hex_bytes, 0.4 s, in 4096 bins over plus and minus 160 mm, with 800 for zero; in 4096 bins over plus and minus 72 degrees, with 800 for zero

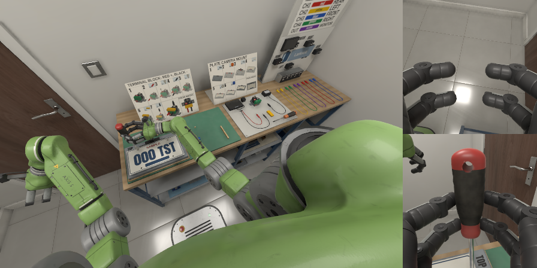R -366 538 371, -99 5 -16, -16 0 99, 25, tips 18 -20 146, 18 21 147, -18 18 146, -18 -17 146. L -616 543 103, -60 71 -37, -52 0 85, 30, tips 18 23 130, 18 -23 131, -18 -23 130, -18 23 130. Base. Camera 759, 0 82 57, 100 0 0

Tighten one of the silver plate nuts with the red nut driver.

7FD7BB803800800800EBD800800800800800800800800800800800800800800800800800800C34800800800800800800800800800800800800800800800
